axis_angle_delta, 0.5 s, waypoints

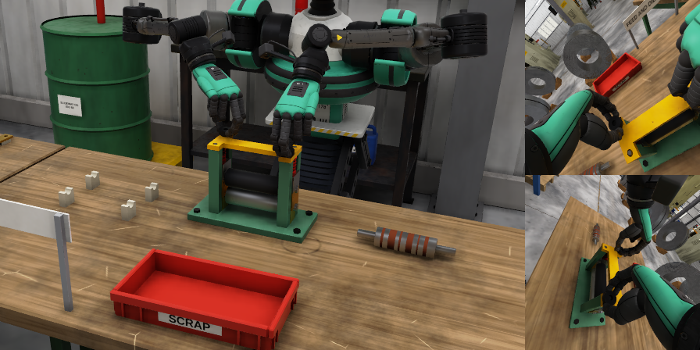R 514 -77 191, 0 1 -100, 43 91 1, 22, tips 15 28 124, 24 65 125, 6 65 125, -10 42 56, -22 42 51. L 571 78 191, -1 1 -100, -100 6 1, 21, tips 18 -28 124, 24 -64 125, 5 -64 124, -10 -43 56, -22 -42 51. Base. Camera 1677 408 637, -87 -30 -40, -34 94 3

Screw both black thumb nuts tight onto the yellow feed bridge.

right position: 0.0 0.0 0.1; rotation: 0.01 0.02 -1.00 26.8; gripper: 0.7; thumb: 0.2 2.2 -0.7; index: -0.2 -1.0 -0.3; middle: 0.0 -1.1 -0.4; ring: 0.0 0.0 0.0; little: 0.1 -0.1 0.1
left position: -0.1 0.0 0.0; rotation: -0.01 0.00 -1.00 27.1; gripper: 0.6; thumb: -0.5 -2.2 -0.7; index: -0.2 1.2 -0.4; middle: 0.1 0.9 -0.3; ring: 0.0 0.0 0.0; little: 0.1 0.1 0.0
base: 0.0 0.0 0.0
